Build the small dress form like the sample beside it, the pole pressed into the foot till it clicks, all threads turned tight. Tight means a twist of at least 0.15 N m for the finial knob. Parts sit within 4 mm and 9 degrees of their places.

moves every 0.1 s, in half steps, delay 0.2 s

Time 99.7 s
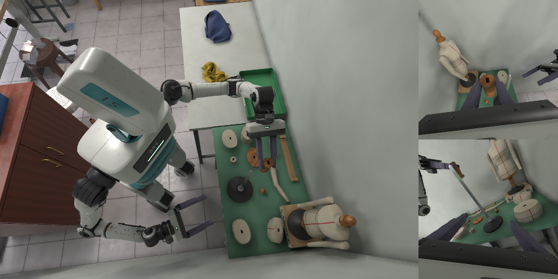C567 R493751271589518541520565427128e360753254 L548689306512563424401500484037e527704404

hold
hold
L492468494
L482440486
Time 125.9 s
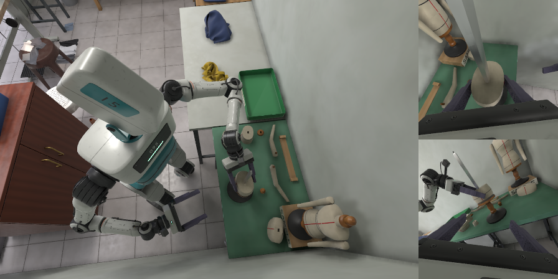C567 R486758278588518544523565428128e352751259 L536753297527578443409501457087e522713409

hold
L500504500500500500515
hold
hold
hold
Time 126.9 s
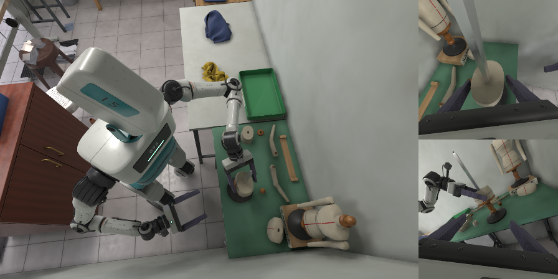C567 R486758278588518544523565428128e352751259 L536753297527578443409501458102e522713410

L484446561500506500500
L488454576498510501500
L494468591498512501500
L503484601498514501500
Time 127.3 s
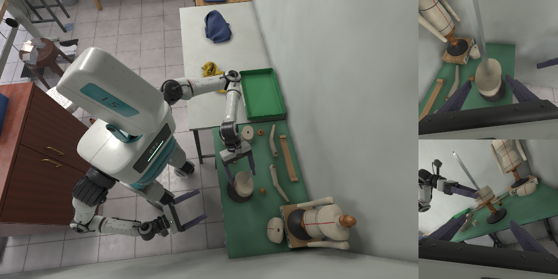C567 R486758278588518544523565428128e352751259 L533741310525577442408501461102e518704423

L508496604498516501500
L512508603498516501500
L518516601498514501500
L521522600498512501500
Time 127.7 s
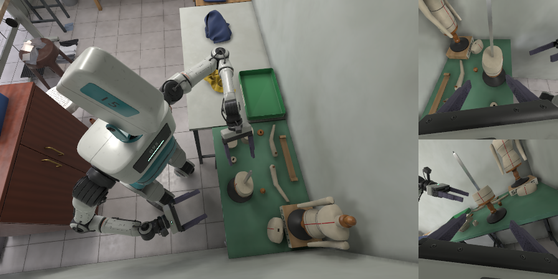C567 R486758278588518544523565428128e352751259 L533740332518576438404500472102e500688446

L523526599498512501500
L525532597498514499500e444468524
L526536594498514499500
L526540593498516501500
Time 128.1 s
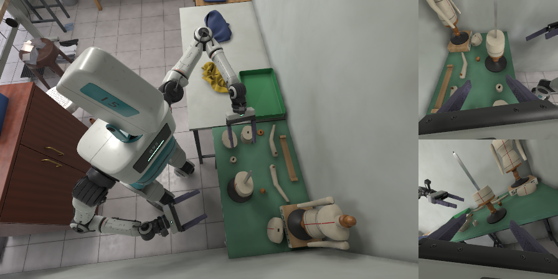C567 R486758278588518544523565428128e352751259 L538746354513575435402500481102e484676455

L525544591498516501500
L528548588498516499500
L530552585498518499500
L529554575498522499500
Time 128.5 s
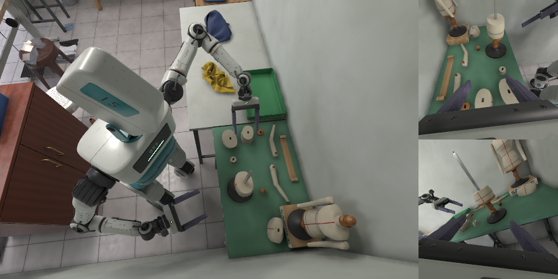C567 R486758278588518544523565428128e352751259 L544755374505573432400499492102e481677456

L527558561496526499500
L521546540498524499500
L511522518
hold
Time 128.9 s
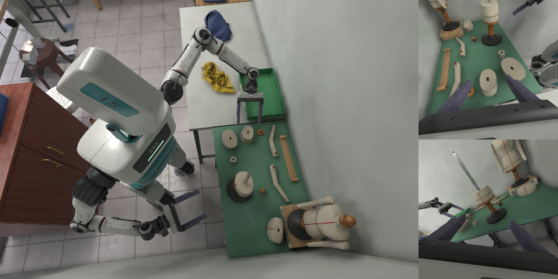C567 R486758278588519544523565428128e352751259 L550766387493570429400500509102e490684452

hold
hold
L500502500500500500500
L499504496
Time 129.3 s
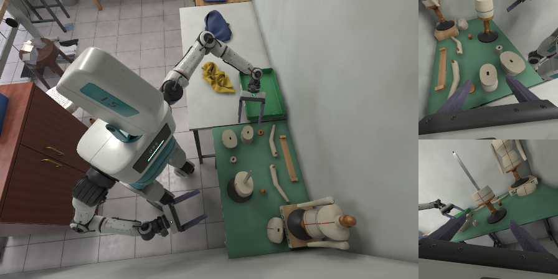C567 R486758278588518544523565428128e352751259 L550767388493571430401500510102e491684452

L499520480
L495538460
L495548452
L495546454
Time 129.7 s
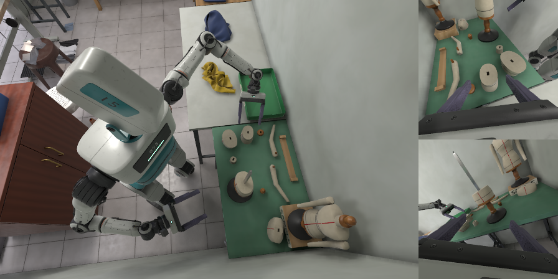C567 R486758278588518544523565428128e352751259 L550771384493571430401500510102e493686451

L496538462500500500500
L496528472
L500514485
L501504496
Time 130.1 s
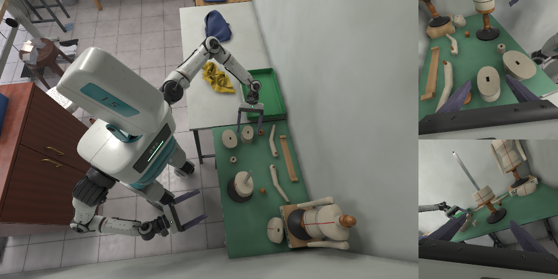C567 R486758278588518544523565428128e352751259 L549779376492571430401500511102e497689448

L500500500
L500500500500500500460
L500500500500500500460
L500500500500500500460
hold
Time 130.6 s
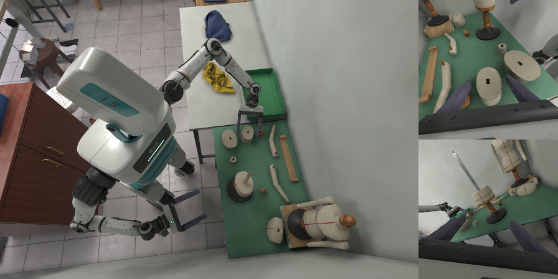C567 R486758278588518544523565428128e352751259 L549780375492571430401500511102e498690448

L500500500500500500460
L500500500500500500460
L500500500498500501490
L498502501500500500490
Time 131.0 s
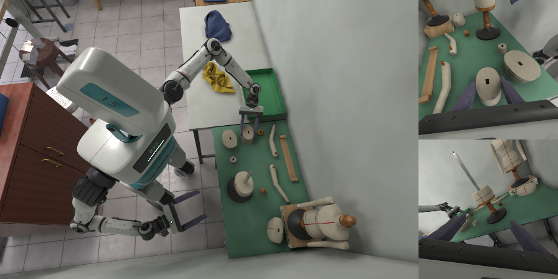C567 R486758278588518544523565428128e352751259 L549780375493571430401500510062e498690448

L498502501500500500490
L498502501500502500490
hold
L500502500501500502500
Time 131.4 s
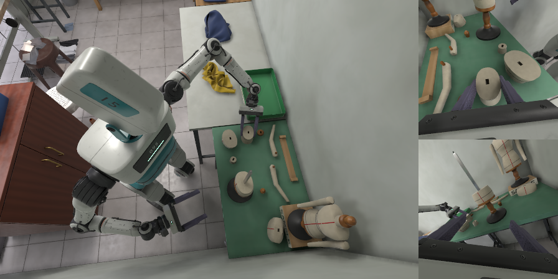C567 R486758278588518544523565428128e352751259 L549780375493571429401501511062e498690448

hold
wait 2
L500468500
L499432496
L501412481500498500500
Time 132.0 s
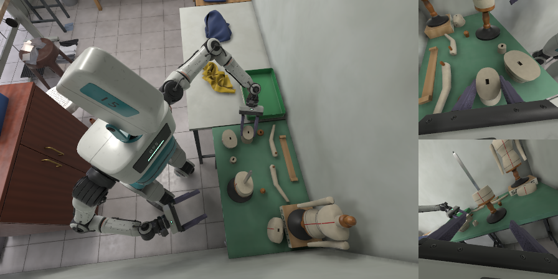C567 R486758278588518544523565428128e352751259 L549778375492571430401500511061e497689448

L500412463498496501500
L500414446498494501500
L497416437500494500500
L498414432500492500500
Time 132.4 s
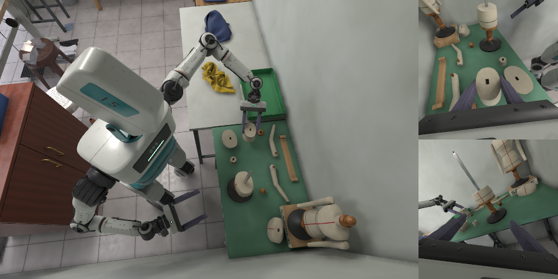C567 R486758278588518544523565428128e352751259 L549757366495571430400500507061e492684451

L498416432498492501500
L498416432498492501500
L498418432498492501500
L498416432498492501500
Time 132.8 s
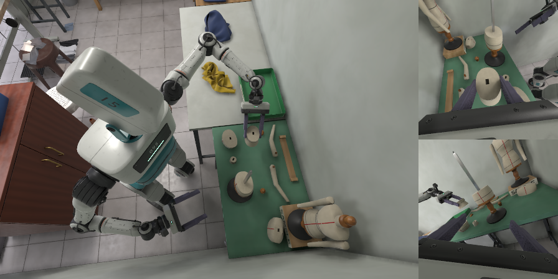C567 R486758278588518544523565428128e352751259 L548740353499571430400500502061e494685450

L498416432498492501500
L498416434500492500500
L498416432500492500500e551508461
L498418432498492501500e554500454
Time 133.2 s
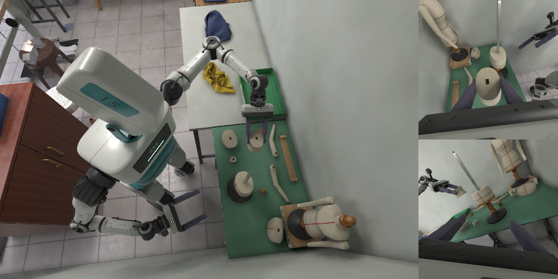C567 R486758278588518544523565428128e352751259 L548720336504571430400500495061e502687445

L498418432498492501500e555496445
L498418434500492500500e558492438
Re500502500 L500416432500492500500e554482431
L500416432498492501500
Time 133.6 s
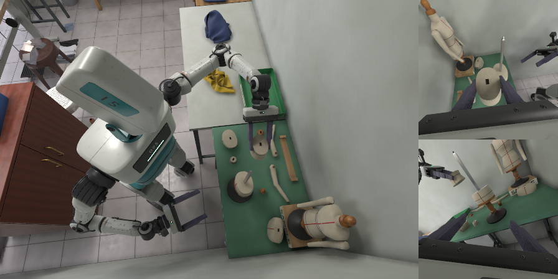C567 R486758278588518544523565428128e352750259 L548704323507571430401500490061e514687433

L497422438499494498500
L498452463499496498500
L499484488
hold
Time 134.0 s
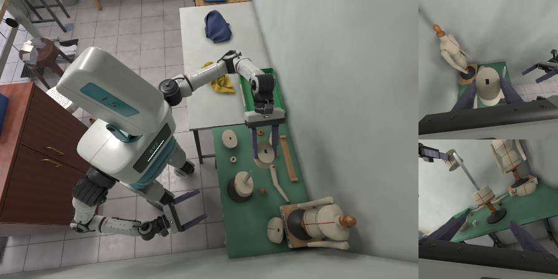C567 R486758278588518544523565428128e352751259 L547688311511571430401500485061e523681419

hold
hold
hold
L487476485
L475454470
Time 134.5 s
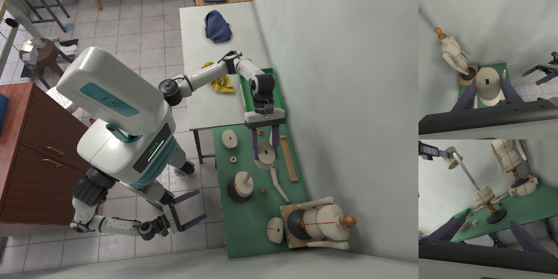C567 R486758278588518544523565428128e352751259 L547689311511571430401500485061e523681419

L464460458
L459480455
L458494454
L461502457
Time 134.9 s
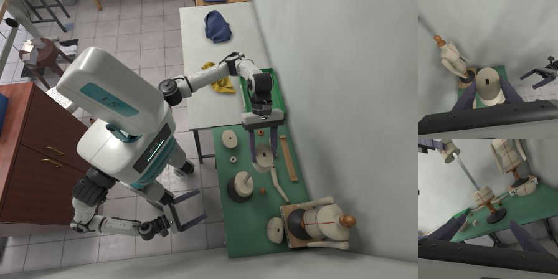C567 R486758278588518544523565428128e352751259 L542682304511571430401500485061e526677411

L473510470
L488516487
L495522497
L500522500
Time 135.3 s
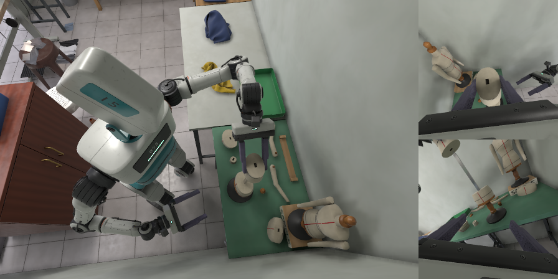C567 R486758278588518544523565428128e352751259 L535683296511571430401500485061e527676406

L500524500
L500522500
L500512500
hold
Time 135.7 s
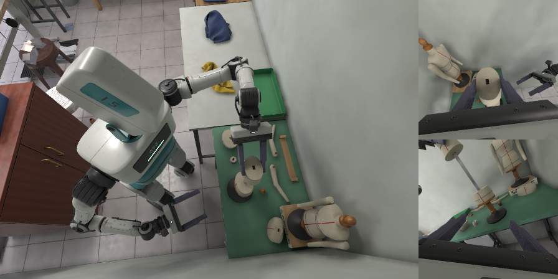C567 R486758278588518544523565428128e352751259 L535688296511570430401500485061e527679408

hold
hold
L500532500e496510516
L500564500e494520522
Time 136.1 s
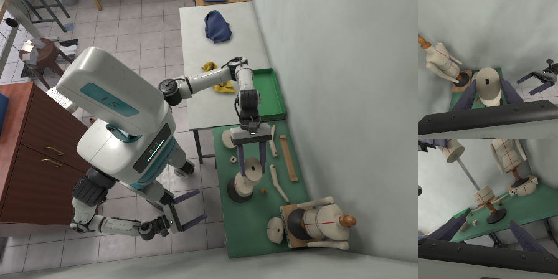C567 R486758278588518544523565428128e352751259 L535689296511571430401500485061e527679408

L500578500
L500576500
L500576500
L500576500
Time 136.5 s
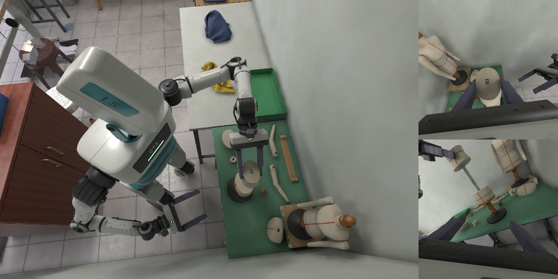C567 R486758278588518544523565428128e352751259 L535704296511570430401500485061e526685413

L500576500
L499576498
L499574498
L499572498
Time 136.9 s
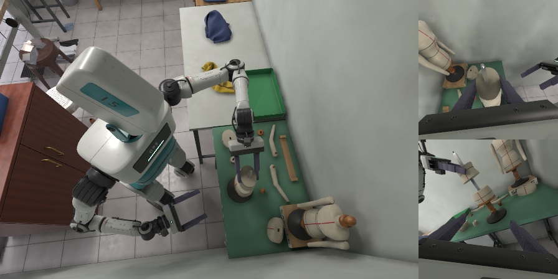C567 R486758278588518544523565428128e352751259 L535721296511571430401500485061e524692416

L500556500
L500536500
L499518498
hold
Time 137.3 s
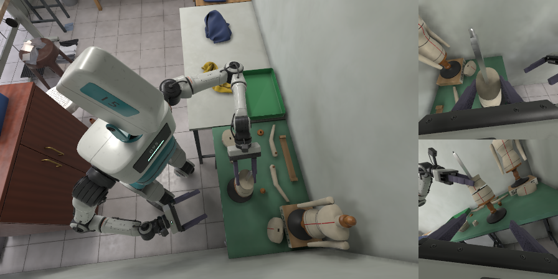C567 R486758278588518544523565428128e352751259 L534733296511571430401500485061e523696417

hold
L499500498501500502540
L499500498501500502540
L499502498498500501540
L500502500500500500536
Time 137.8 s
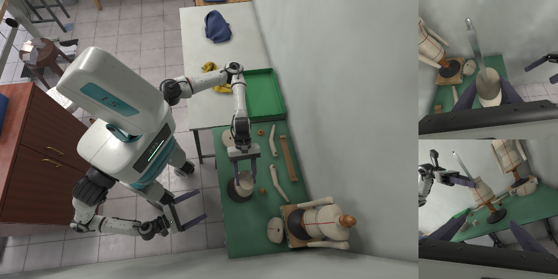C567 R486758278588518544523565428128e352751259 L534733296511571430401500485068e523696417

L501500502
hold
L499488511
L495466533
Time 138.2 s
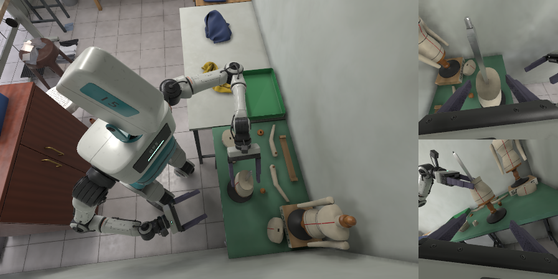C567 R486758278588518544523565428128e352751259 L534734296511571430401500485101e523696417

L491458558498500501509
L488466576500498500500
L485486589
L484508600500498500500
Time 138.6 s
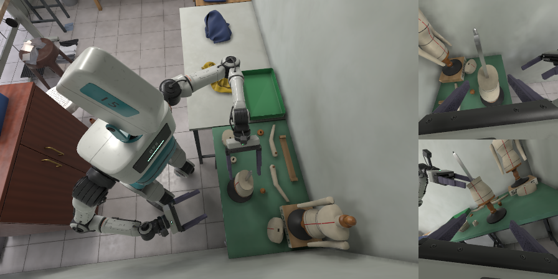C567 R486758278588518544523565428128e352751259 L533726307511571430401500485113e517692428

L481524605501496502500
L481532603501496502500
L482540600e392464576
L482546598500498500500
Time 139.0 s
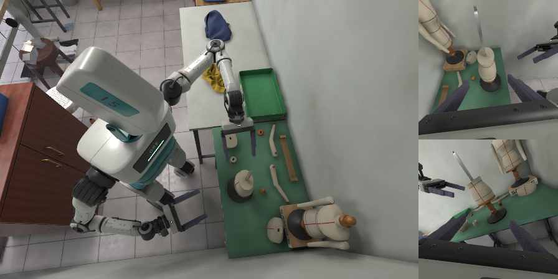C567 R486758278588518544523565428128e352751259 L528731332513571430402500482113e498686448

L481548597500496500500
L481552597
L483556594502496501500
L484560592e414490518
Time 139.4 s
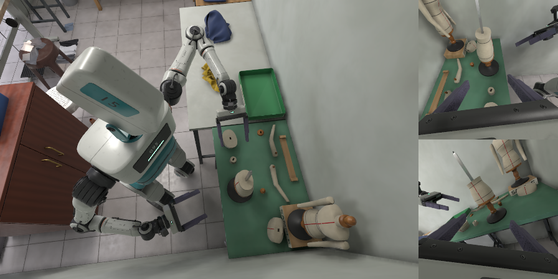C567 R486758278588518544523565428128e352751259 L524741351514570430402500480113e473678459

L483564590500498500500
L484568585500496500500
L487576574502494499500
L491586557502494499500
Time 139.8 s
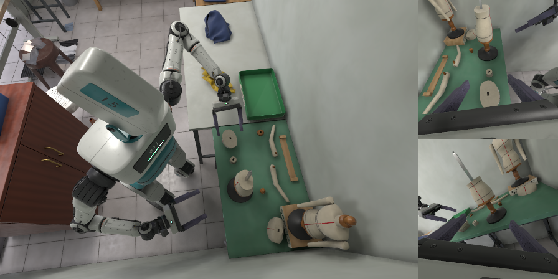C567 R486758278588518544523565428128e352751259 L520754370517570430403500476113e456677461

L496572537502496499500
L496536516
L499508502502500501500
L498500501
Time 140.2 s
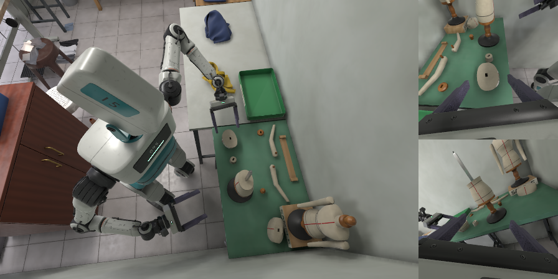C567 R486758278588518544523565428128e352751259 L519768379519570431404500473113e454681461

hold
L504512491
L510530470
L513544457
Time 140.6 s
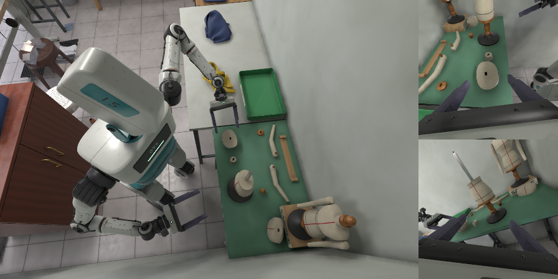C567 R486758278588518544523565428128e352751259 L519770377519571432404500473113e456681461

L512548455
L512542461502500499500
L510532468
L504522478
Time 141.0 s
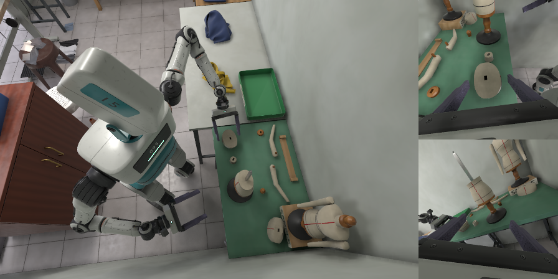C567 R486758278588518544523565428128e352751259 L522780368519571432404500473113e472684459

hold
hold
hold
L500500500500500500460
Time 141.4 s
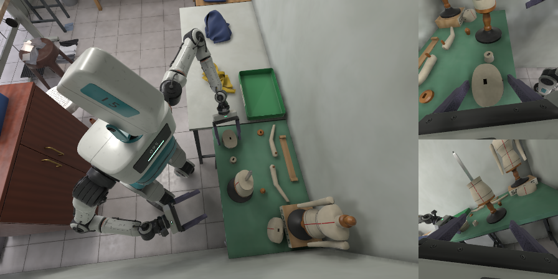C567 R486758278588518544523565428128e352751259 L523782366519571432404500473113e477684458

L500500500500500500460
L500500500500500500460
L500500500500500500460
L500500500500500500460
L500500500500500500490
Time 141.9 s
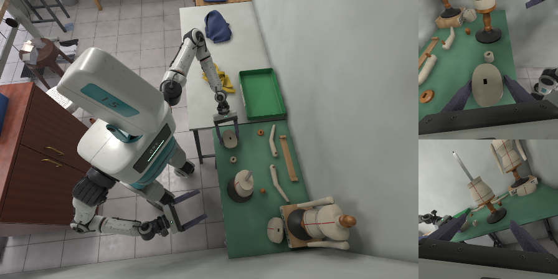C567 R486758278588518544523565428128e352751259 L523782366519571432404500473081e477684458

L500500500500500500490
L500500500500500500490
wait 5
L500468500e477492506
L501436498
L506420486
L510418470500502500500
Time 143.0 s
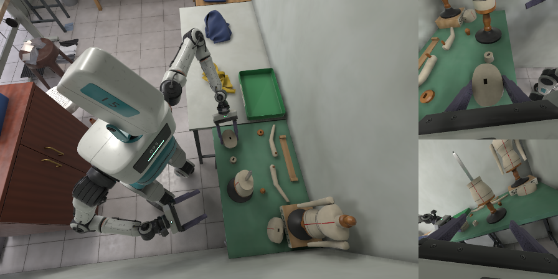C567 R486758278588518544523565428128e352751259 L523777366519571432404500473080e473682459

L518418453
L524420444498504501500
L525422439498504501500
L527422439498504501500
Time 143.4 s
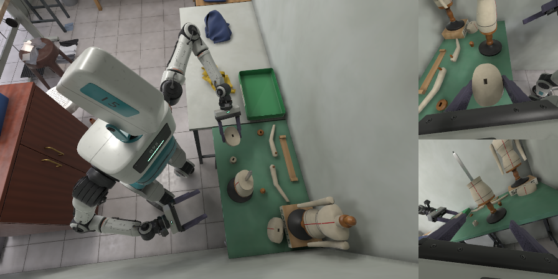C567 R486758278588518544523565428128e352751259 L526759359518572433403500474080e474678458

L525422439
L525422439500504500500
L525422441
L525422441498504499500
